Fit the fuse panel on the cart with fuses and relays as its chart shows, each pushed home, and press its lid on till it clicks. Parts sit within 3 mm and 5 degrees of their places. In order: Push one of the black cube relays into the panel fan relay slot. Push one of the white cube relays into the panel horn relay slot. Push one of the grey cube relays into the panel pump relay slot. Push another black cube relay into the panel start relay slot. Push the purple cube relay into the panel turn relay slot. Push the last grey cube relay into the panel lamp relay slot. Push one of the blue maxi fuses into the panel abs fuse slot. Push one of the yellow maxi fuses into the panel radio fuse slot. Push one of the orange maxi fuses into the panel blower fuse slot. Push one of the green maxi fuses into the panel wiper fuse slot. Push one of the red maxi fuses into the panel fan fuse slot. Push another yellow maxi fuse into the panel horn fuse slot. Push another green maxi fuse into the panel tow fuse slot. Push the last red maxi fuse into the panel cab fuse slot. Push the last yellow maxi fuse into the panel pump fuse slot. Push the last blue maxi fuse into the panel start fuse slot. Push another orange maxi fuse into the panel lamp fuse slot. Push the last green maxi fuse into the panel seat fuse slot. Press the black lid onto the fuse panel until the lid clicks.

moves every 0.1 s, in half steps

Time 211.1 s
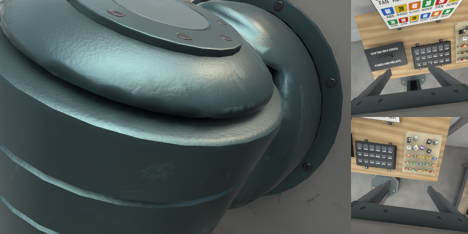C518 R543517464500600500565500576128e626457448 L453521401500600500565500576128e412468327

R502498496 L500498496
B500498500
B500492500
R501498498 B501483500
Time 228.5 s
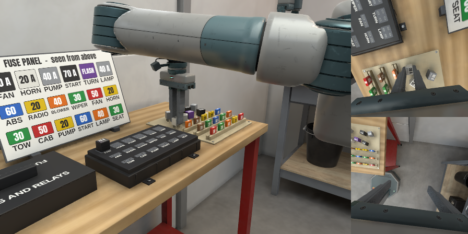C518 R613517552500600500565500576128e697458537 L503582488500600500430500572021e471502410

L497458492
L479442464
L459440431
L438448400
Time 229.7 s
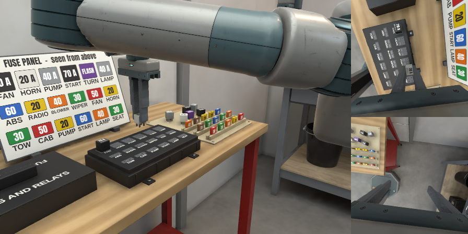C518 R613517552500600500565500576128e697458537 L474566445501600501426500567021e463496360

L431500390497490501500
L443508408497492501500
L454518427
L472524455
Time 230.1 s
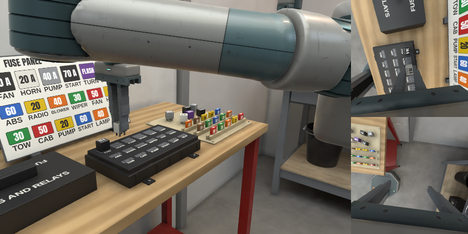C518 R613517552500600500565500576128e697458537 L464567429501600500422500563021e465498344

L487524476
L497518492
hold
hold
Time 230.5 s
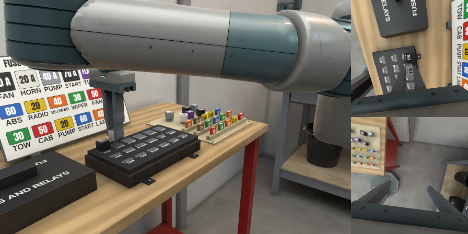C518 R613517552500600500565500576128e697458537 L462571426500600500422500563021e465500341

hold
L503502499502498501500
L503506499
L503514499
L503522499
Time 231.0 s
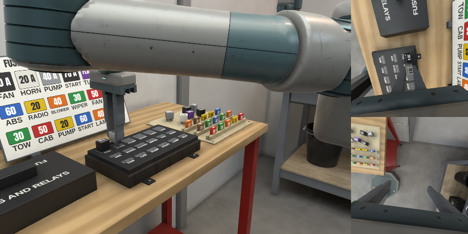C518 R613517552500600500565500576128e697458537 L462571426500600500422500562021e465501341

L503528499
L501534498
L501542498
L501548498
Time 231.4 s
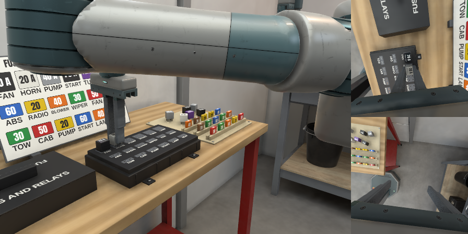C518 R614517552500600500565500576128e696458537 L462574426499600501422499563021e465502341

L501548498
L501538498
L501520498e500498500
L502500496e501494498
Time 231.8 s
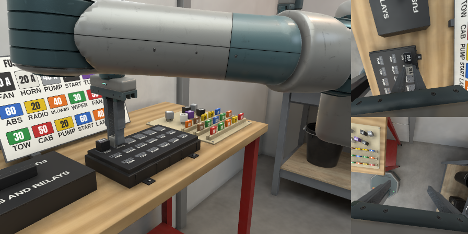C518 R614517552500600500565500576128e696458537 L462575426500600501422499563021e465502341

L502496496e501492503
hold
hold
L503496499
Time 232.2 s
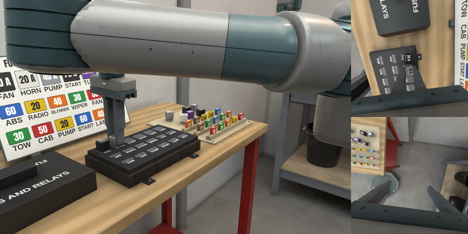C518 R613517552500600500565500576128e696458537 L462575426500600500422500563021e465502341

hold
hold
L503496499500500500515
hold
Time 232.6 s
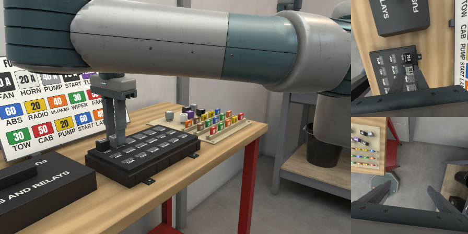C518 R613517552500600500565500576128e697458536 L462575426500600500422500563037e465501341

hold
hold
L501490498
L501472498
L505444509
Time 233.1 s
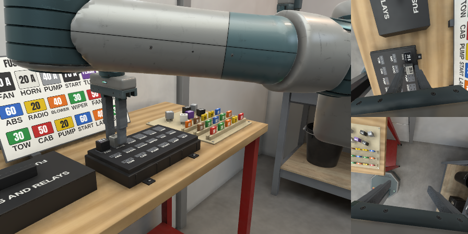C518 R613517552500600500565500576128e697458537 L462574426500600500422500563036e465501341

L512418527
L526410555
L537422584
L547446605500502500500e490458610
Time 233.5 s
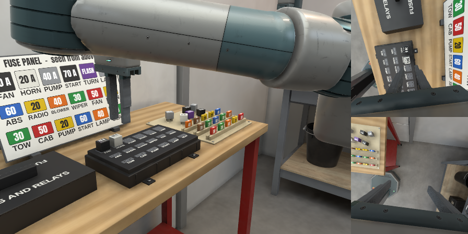C518 R613517552500600500565500576128e697458537 L465560434500600500422500563036e464495349

L552468618500506500500
L554484623500512500500
L554496623500520500500
L554506623502526501500
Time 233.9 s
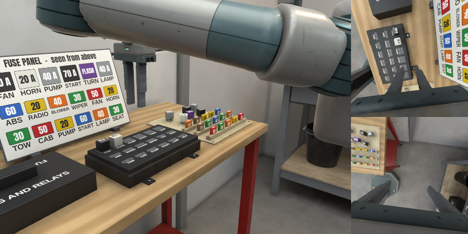C518 R613517552500600500565500576128e697458537 L474556454500600500426500567036e463490370

L554514623502532501500e513504633
L554520623503538499500e519506629
L552526622503540499500
L553530620502540501500
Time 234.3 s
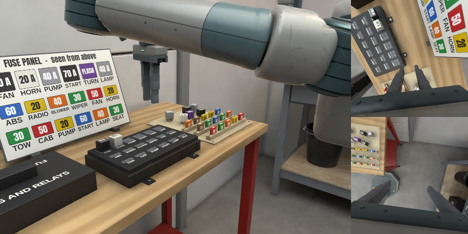C518 R613517552500600500565500576128e697458537 L483559475501600500441500581036e466491392

L552534618502540501500
L550538613502538501500
L546540606502534501500
L540540591502528501500
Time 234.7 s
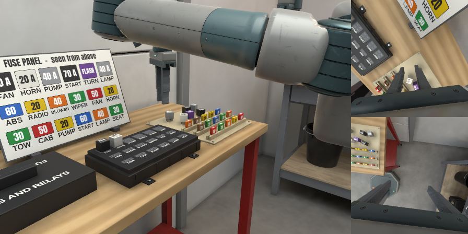C518 R613517553500600500565500576128e697458536 L491565495500600500460501592036e472495412

L533538574502522501500
L523536552502514501500
L513530530
L506522511
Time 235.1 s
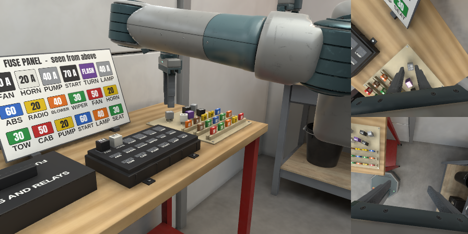C518 R613517553500600500565500576128e697458536 L496572506500600500469500595036e477499422

L502512501
hold
hold
L501498498
hold
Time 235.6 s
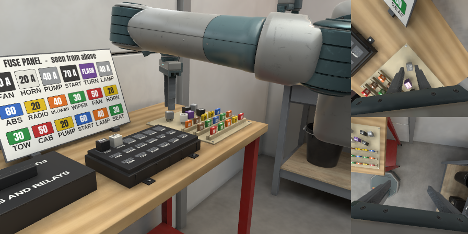C518 R613517552500600500565500576128e697458536 L496574506500600500469500595036e477501423

L501500498
L499518497
L499536497501498498500
L497546497
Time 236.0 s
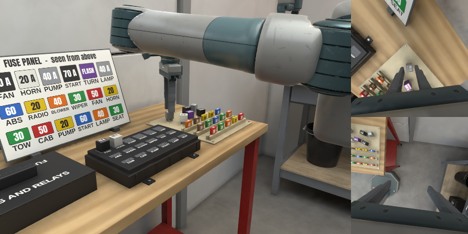C518 R613517552500600500565500576128e697458536 L496577506500600500469500595036e477502423

L499542497
L500526496
hold
hold
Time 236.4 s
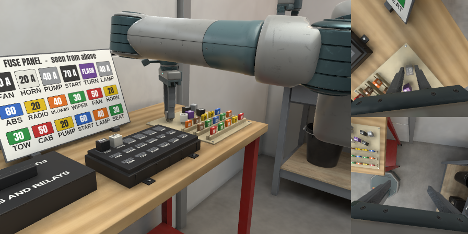C518 R613517552500600500565500576128e697458536 L496582506501600500469500595036e477505423

L501500498500500500464
hold
hold
hold
L499496497
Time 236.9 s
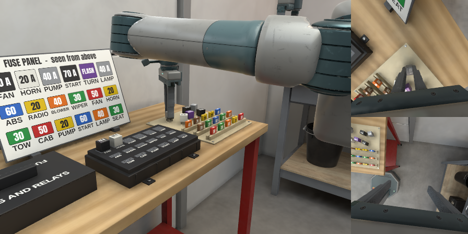C518 R613517552500600500565500576128e697458536 L496582506501600500469500595021e477506423

L499482497
L497464492
L489446466e486466472
L479440436e472460441
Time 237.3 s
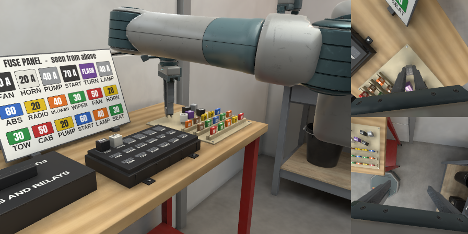C518 R613517553500600500565500576128e697458536 L495576504500600500469500595021e476503422

L467446404e459462411
L460458385
L455468377500494500500
L456474375498488499500
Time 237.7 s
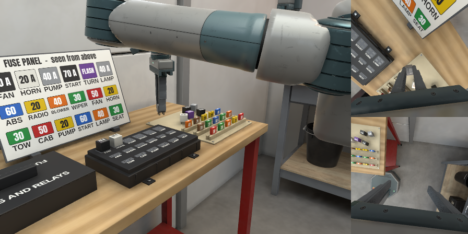C518 R613517552500600500565500576128e697457537 L488569486500600501467499594021e469497405

L456478375498480499500
L456482375498474499500
L454484374498464499500
L454486374498458499500e485492377
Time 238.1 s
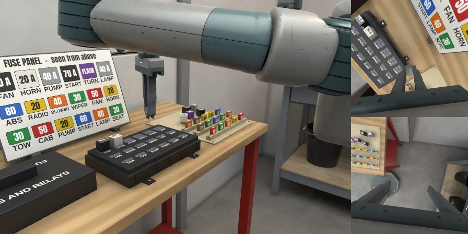C518 R613517552500600500565500576128e697458537 L480567465500600501452499588021e464496384

L454490374498452499500
L456494375498452499500
L459498383498456499500
L463502393500462500500
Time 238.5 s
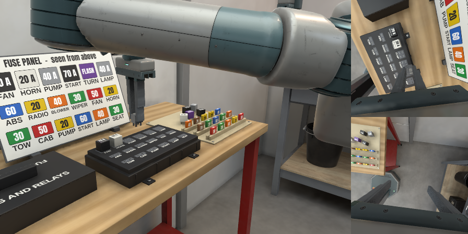C518 R613517552500600500565500576128e697458537 L473566445501600501431500572021e463496363

L470510412500470500500
L476518432500478500500
L486524459
L494524480
